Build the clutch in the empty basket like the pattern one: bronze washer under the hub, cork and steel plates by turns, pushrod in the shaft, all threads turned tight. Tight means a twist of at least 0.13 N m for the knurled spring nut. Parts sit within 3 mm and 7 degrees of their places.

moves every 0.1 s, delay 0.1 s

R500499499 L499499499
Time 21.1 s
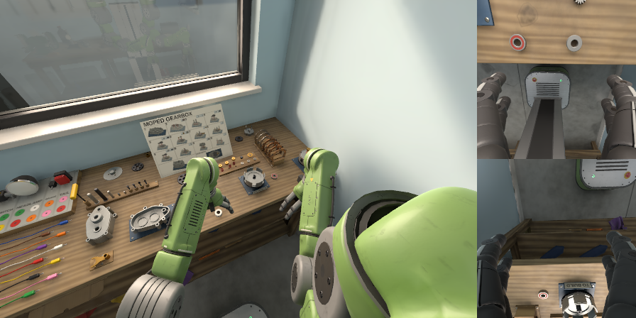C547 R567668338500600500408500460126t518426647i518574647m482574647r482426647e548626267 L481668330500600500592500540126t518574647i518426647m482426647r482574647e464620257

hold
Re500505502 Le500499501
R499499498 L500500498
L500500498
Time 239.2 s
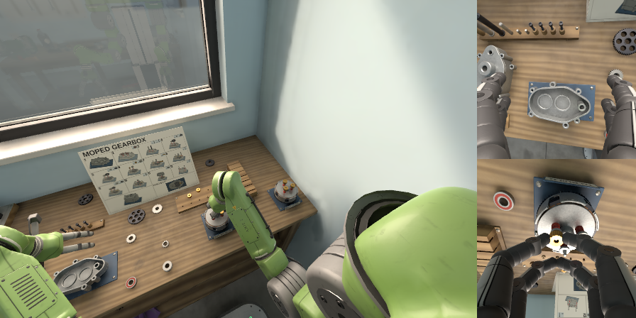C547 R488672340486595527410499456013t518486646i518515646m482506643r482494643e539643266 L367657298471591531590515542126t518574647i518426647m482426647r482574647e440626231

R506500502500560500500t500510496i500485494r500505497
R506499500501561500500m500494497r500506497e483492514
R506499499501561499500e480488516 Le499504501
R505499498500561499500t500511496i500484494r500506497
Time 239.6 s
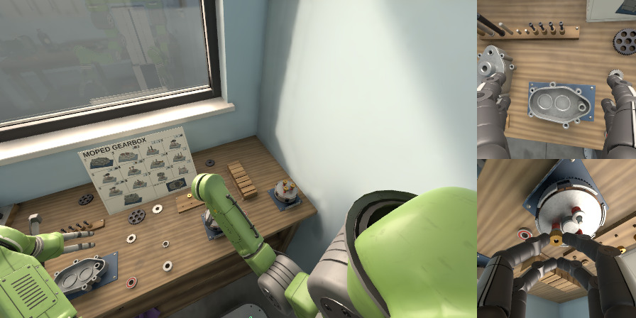C547 R491673340512595528409500541013t518485646i518514646m482506643r482494643e534643270 L367658297471591531590515542126t518574647i518426647m482426647r482574647e441627231

R504499497500560500500m500493497r500507497
R504499496501560500500t500512495
R503499495501561500500m500494497
R503499494500559500500
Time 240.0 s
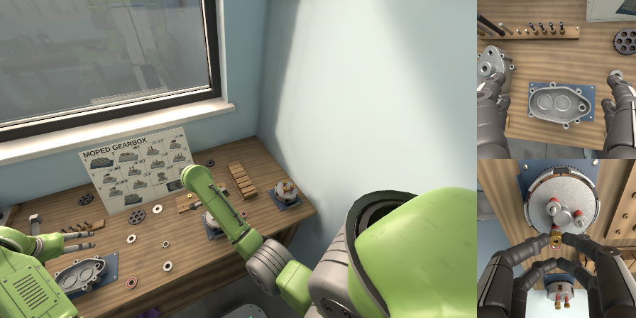C547 R493673338530595509473500596013t518485646i518514646m482506643r482494643e527634277 L368658297471591531590515542126t518574647i518426647m482426647r482574647e441628231

R502499494500550500500t501511496i499486495r500506498
R501499496500538500500
R501499497500521500500i499486494m500495498r500505498
Rt500509497i499488496m500498500r500503499
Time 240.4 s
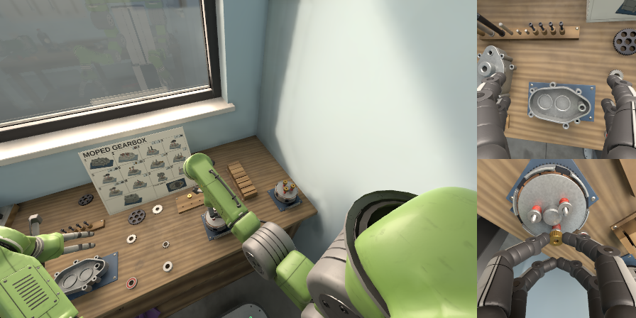C547 R493673335529595488539500592013t519485647i518514646m482506643r482494643e524621283 L368658297471591531590515542126t518574647i518426647m482426647r482574647e441628230

R501499499t500505498i499493498m500502501r500498501
Ri499494498m500503501r500497501
Rt500503499i500496499
R501500500500497500500t500501500i500498500m500499500r500501500
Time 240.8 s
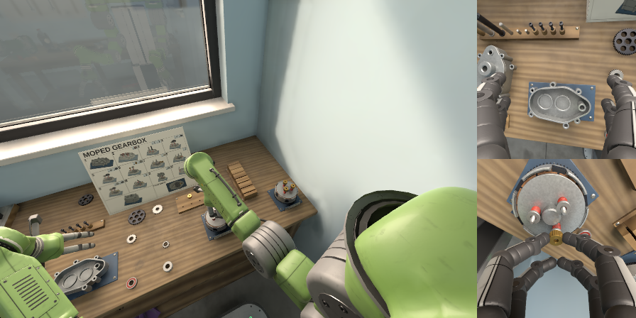C547 R493673335529595488539500592014t519485647i518515647m482509644r482492644e524621284 L368658297471591531590515542126t518574647i518426647m482426647r482574647e441628230

R501499500500492500500t500499500i500500499
R502498501501481500500i500501500m500500499r500500499
R502496502501468500500t500499500i500502500m500502500
R502495504500454500500t500498500i500502500m500503500r500497500e507502485 Le499501501
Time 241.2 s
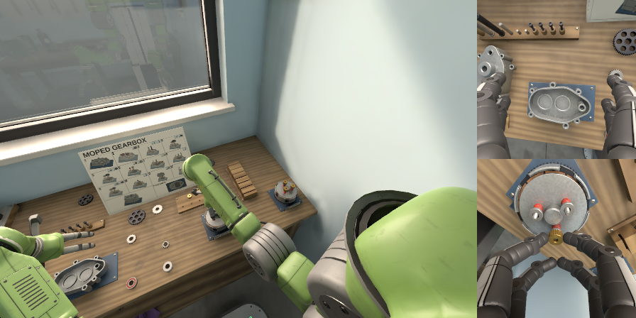C547 R493673336531595494521500598017t519483647i518516647m482508644r482492644e524621282 L368658297471591531590515542126t518574647i518426647m482426647r482574647e441628230

R501496504500445500500t500496500i500504500m500507501r500493501e512504481
R499497505500442500500m500508502r500491502e516507479
R498499504500442500500m500508502r500491502e518508479
R497499504500442500500e520511480 Le500496500
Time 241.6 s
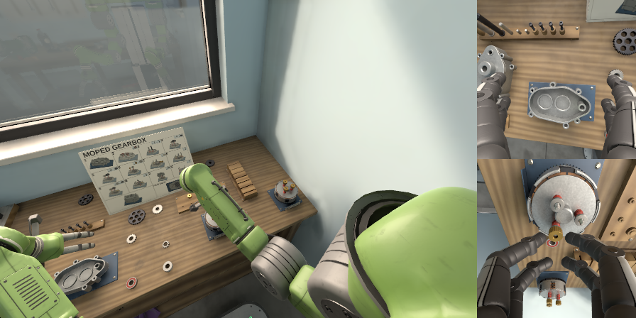C547 R492671339524595520436500577025t519479647i518520647m482516646r482484645e531623272 L367658297471591531590515542126t518574647i518426647m482426647r482574647e440628231

R496500503500442500500t500501500m500504501r500496501e520512481
R496500502500441500500
R496500501500441500500
R495499500500441500500
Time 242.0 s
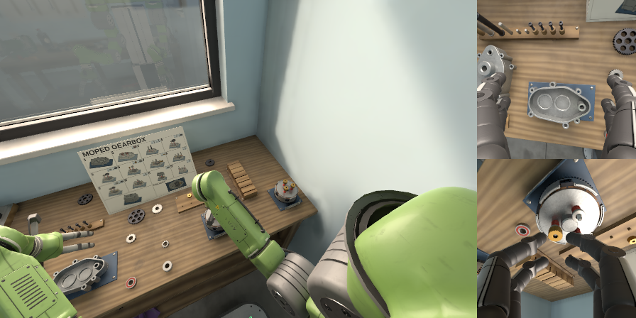C547 R490670341504595531401500512025t519480647i518520647m482520646r482480646e537626266 L367657297471591531590515542126t518574647i518426647m482426647r482574647e440627231

R495500498500441500500
R496500496500441500500e506503498 Le500499500
R496500495500441500500
R497499495500441500500
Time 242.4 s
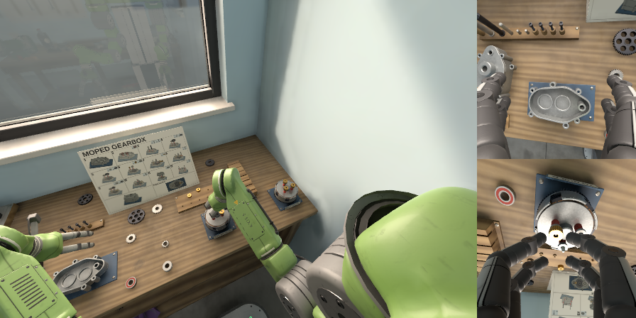C547 R487670340480595523426500433024t519480647i518520647m482520646r482480646e542627263 L367657297471591531590515542126t518574647i518426647m482426647r482574647e440626231

R498499495500441501500
R500500494500441500500
R501499493500441500500
R502499493500440500500
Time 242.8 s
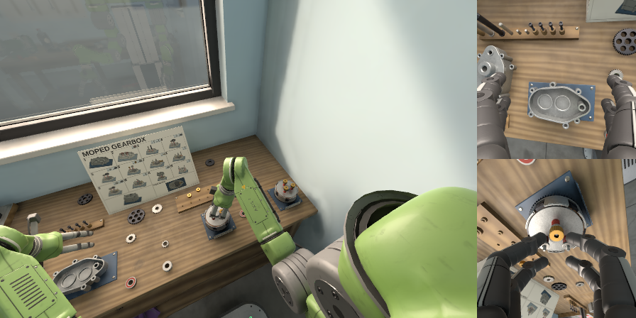C547 R486670337470595499502500400024t519480647i518520647m482520646r482480646e540624268 L367657297471591531590515542126t518574647i518426647m482426647r482574647e440626231

R503499494500440500500
R504499495500441500500
R505499495500441501500
R506499496500440501500
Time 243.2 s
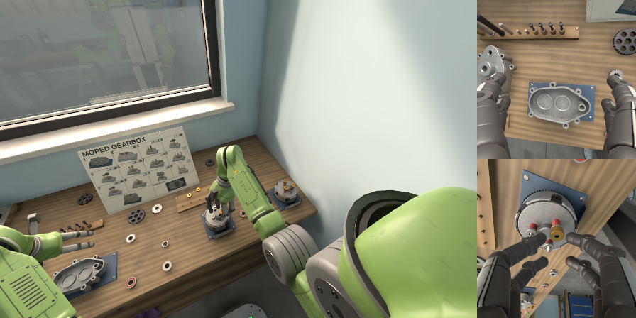C547 R487670334483595473584499445024t519480647i518520647m482520646r482480646e533613282 L367657297471591531590515542126t518574647i518426647m482426647r482574647e440626230

R506500497501440500500
R507500498501441500500
R507500499500441500500
R506501501500441500500
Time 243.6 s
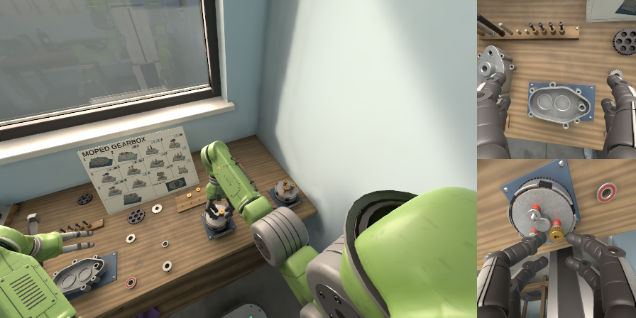C547 R490670333506595470598500518024t519480647i518520647m482520646r482480646e528607286 L367657297471591531590515542126t518574647i518426647m482426647r482574647e441626230

R505503502500442500500
R505504502500451500500
R504503502500463500500
R502502501500480500500
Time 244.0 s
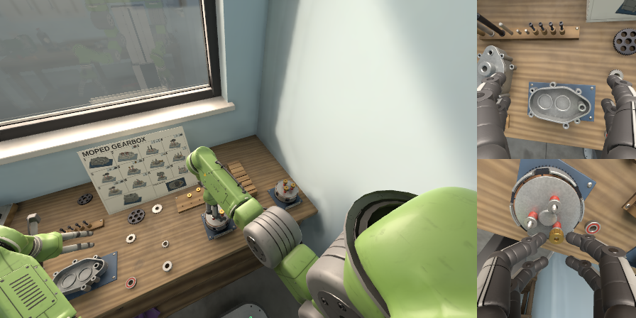C547 R493671334525595482559500581024t519480647i518520647m482520646r482480646e524606285 L368657297471591531590515542126t518574647i518426647m482426647r482574647e441626230

R501500500
hold
hold
R501500500500501500500t500504499i500496499m500498500r500502500e500506501 Le500499501
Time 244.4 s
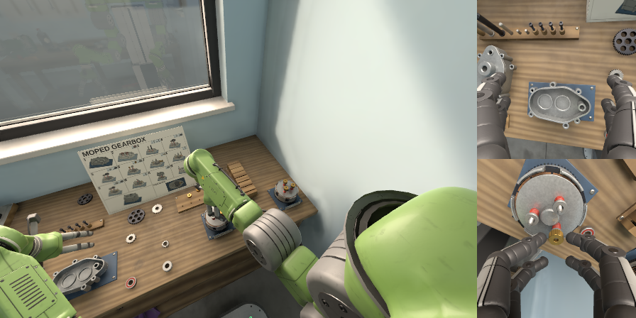C547 R493671335527595485549500587024t519480647i518520647m482520646r482480646e524606284 L367657297471591531590515542126t518574647i518426647m482426647r482574647e441626230

R502499499500504500500t500506499i500494499m500495500r500504500e500508501 Le500498500
R501499498500512500500t500506500i500495500
R500499498500523500500t499500500i500496500m500495500r500504500
R498500497500539501500t500501500i500499500m500499500r500501500
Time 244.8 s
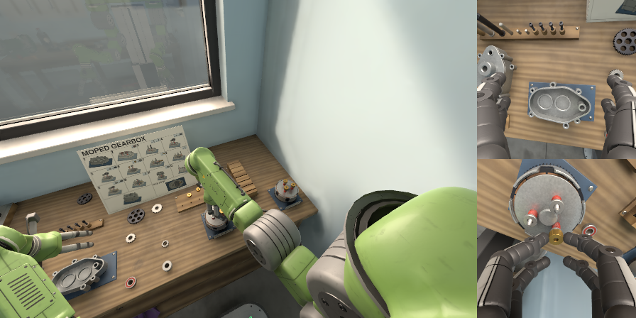C547 R493671335526595482559500581016t519484647i518516647m482516646r482483646e524608285 L367656297471591531590515542126t518574647i518426647m482426647r482574647e441625230

R497500496500553501500t500510496i500488495m500489495r500511496
R496500497500559500500t500519492i500477489m500478489r500521490
R496500498500560500500t500521490i500473486m500476487r500524487
R496499498500560500500t500518492i500476488m500486493r500514493e515520493 Le500499501
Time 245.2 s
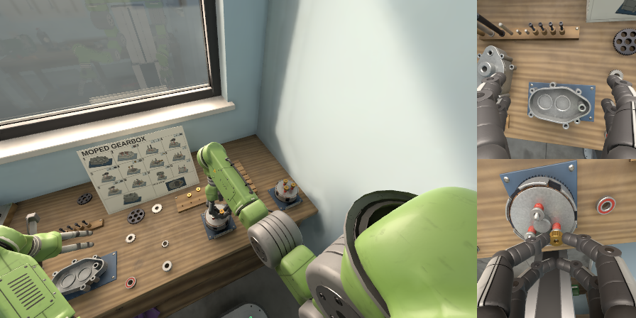C547 R490671333506595470598500518012t518486646i518514646m482505642r482494642e527613286 L367656297471591531590515542126t518574647i518426647m482426647r482574647e441625230

R496499499500560500500t500516493i500477490m500488495r500513495
R495499501500561500500t500513495i500481493m500492497r500509497
R495499502500561500500t500513494i500480492m500491496r500510496
R496500503500560500500t500512495i500482492m500492496r500508496
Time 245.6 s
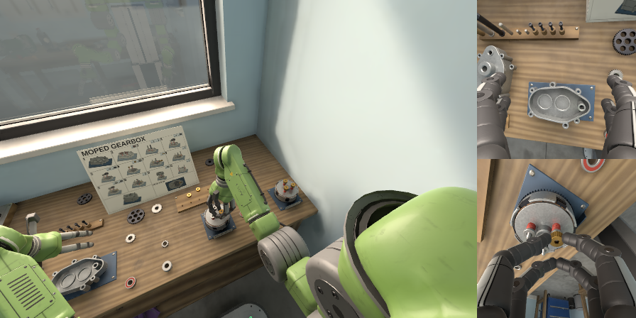C547 R487671334480595476576500435012t518487646i518515646m482505643r482494643e533625282 L367656297471591531590515542126t518574647i518426647m482426647r482574647e441625230

R497500504500560500500t500510496i500484494m500494498r500506498
R497500505500561500500t500509496i500486494m500496498r500504498e510520478
R498500506500561500500t500509497i500487495m500497499r500503499
R500500506500560501500t500508497i499488496m500498499r500502499
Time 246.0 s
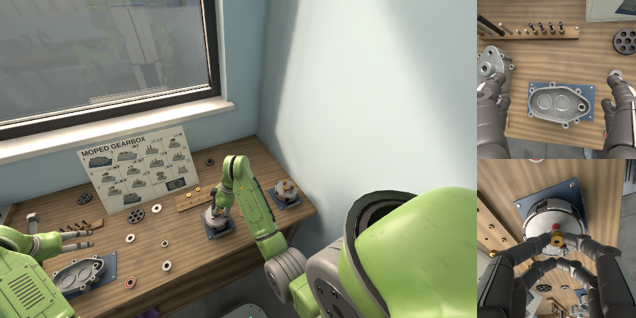C547 R486671337470595500499499400012t518487646i518515646m482506643r482493643e537638274 L367656297471591531590515542126t518574647i518426647m482426647r482574647e440625230

R501500506501561500500t500507497
R502500506501561500500i499488496r500502499
R503500506501560500500i499489496m500499499r500501499
R504500505500560500500m500498499r500502499
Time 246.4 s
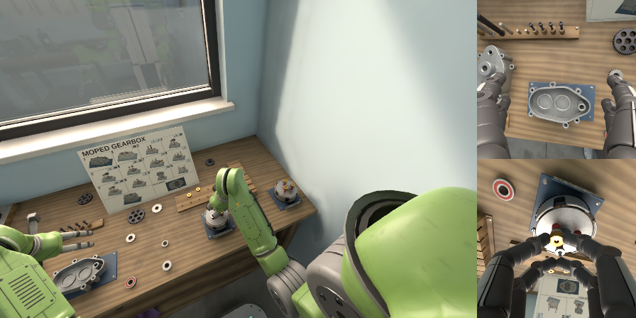C547 R487671340480595523422499437013t519486646i518515646m482506643r482493644e539643267 L367656298471591531590515542126t518574647i518426647m482426647r482574647e440625231

R505500504500561500500t500508497i499487495m500497499r500503498
R506499503501561499500t500510496i499486495m500495498r500505498
R506499501501561499500t500511496i499485495m500494498r500506498
R506499499501561499500
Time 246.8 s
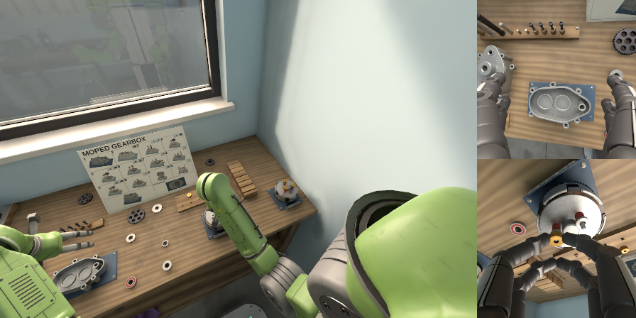C547 R490671341506595530402500520013t519486646i518515646m482506643r482493643e535644270 L367657298471591531590515542126t518574647i518426647m482426647r482574647e441625231

R505500498501561500500i499485495
R505500497500561500500t500510496i499486495m500496498r500504498
R504499496500561499500t500509496i499488495m500497498r500503498
R504499496500560499500t500508497i499489496m500498499r500502499
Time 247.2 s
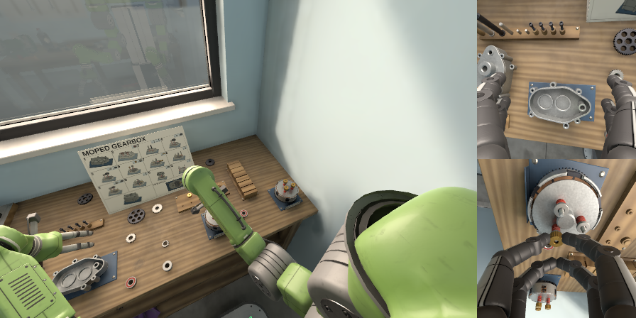C547 R493672338528595511463500593012t518486647i518514646m482506643r482493643e526633278 L367657297471591531590515542126t518574647i518426647m482426647r482574647e441625231

R503499495500558499500i499490496
R502499495501549500500t500509497i499489496r500503499
R502499496501538500500i499488496m500497499
R502499498500521500500i499488496
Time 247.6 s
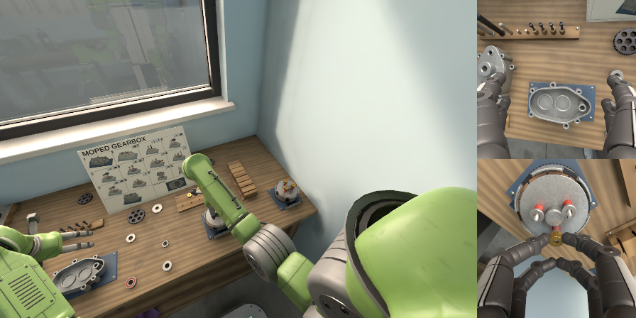C547 R493672336530595492528500596013t518485647i518514646m482506643r482493644e524622282 L368657297471591531590515542126t518574647i518426647m482426647r482574647e441625230

R502499499500508500500i499488496
R502499499i499489496m500498499
Ri499490496r500502499
Ri499490496m500499499
